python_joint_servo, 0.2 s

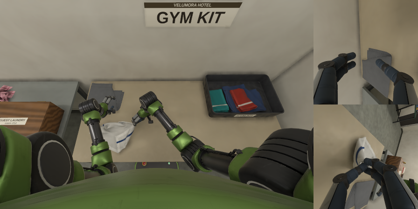R joints -38 7 89 5 -94 -84, 363 138 207, -37 61 -70, -38 59 71, 0, tips 0 -5 145, 12 4 146, -12 0 146. L joints 22 -10 108 8 -91 -34, 498 302 223, 74 -20 -64, -63 11 -77, 46, tips 0 32 145, 12 -31 147, -12 -31 147. Torso joints 844. Base. Head 0 64. Camera 95 1 1028, 44 0 -90, 0 -100 0
right.servo_j([-0.664, 0.124, 1.547, 0.095, -1.649, -1.458])
right.gripper.move(0.000)
right.move_thumb(0.000, -0.005, 0.145)
right.move_index(0.012, 0.004, 0.146)
right.move_middle(-0.012, 0.000, 0.146)
left.servo_j([0.380, -0.170, 1.882, 0.138, -1.587, -0.598])
left.gripper.move(0.046)
left.move_thumb(0.000, 0.032, 0.145)
left.move_index(0.012, -0.031, 0.147)
left.move_middle(-0.012, -0.031, 0.147)
torso.move(0.844)
base.move(0.000, 0.000, 0.000)
head.move(-0.001, 1.117)

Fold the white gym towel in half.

right.servo_j([-0.614, 0.057, 1.705, 0.115, -1.728, -1.328])
right.move_thumb(0.000, 0.026, 0.124)
right.move_index(0.012, -0.020, 0.132)
right.move_middle(-0.012, -0.023, 0.131)
left.move_index(0.012, -0.032, 0.147)
